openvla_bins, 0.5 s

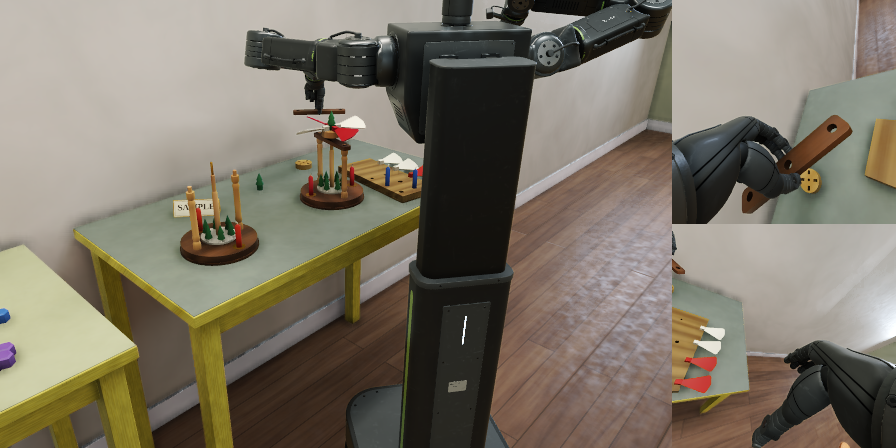R 453 -466 1558, 0 90 44, -7 -43 90, 81, tips 13 -10 103, 18 89 104, 3 90 105, -11 90 102, -24 88 86. L -55 -377 1815, 0 90 44, 6 44 -90, 23, tips 13 -21 104, 20 -57 105, 5 -57 105, -9 -35 47, -18 -35 43. Base. Camera 1521, 0 -90 -44

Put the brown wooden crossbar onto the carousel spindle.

128 128 128 128 128 128 255 128 128 128 128 128 128 128 128 128 128 128 128 128 128 128 128 128 128 128 128 128 26 128 128 128 128 128 128 128 128 128 128 128 128 128 128 128 128 128 151
